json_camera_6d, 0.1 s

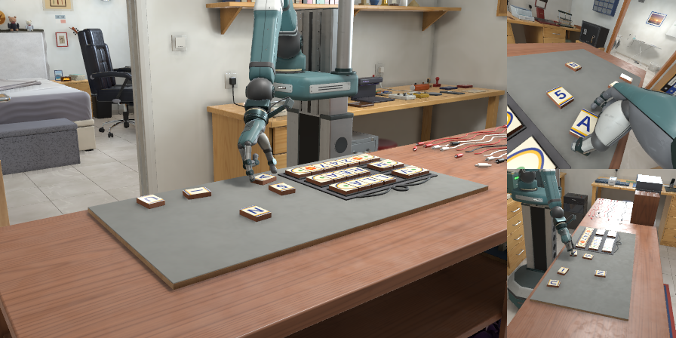R 22 8 1270, 32 95 -1, -64 21 -73, 47, tips 15 4 124, 15 89 125, 7 43 74. Base. Camera 384, -1 -96 -27
{"arm": {"position": [0.022, 0.008, 1.270], "rotation": [0.693, -0.245, -0.679, -0.644, 0.213, -0.734], "gripper": 0.047, "thumb": [0.015, 0.004, 0.124], "index": [0.015, 0.089, 0.125], "middle": [0.007, 0.043, 0.074]}, "base": [0.000, 0.000, 0.000]}

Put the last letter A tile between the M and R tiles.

{"arm": {"position": [0.023, 0.016, 1.272], "rotation": [0.693, -0.247, -0.678, -0.643, 0.213, -0.735], "gripper": 0.046, "thumb": [0.015, 0.008, 0.124], "index": [0.015, 0.086, 0.125], "middle": [0.007, 0.043, 0.074]}, "base": [0.000, 0.000, 0.001]}
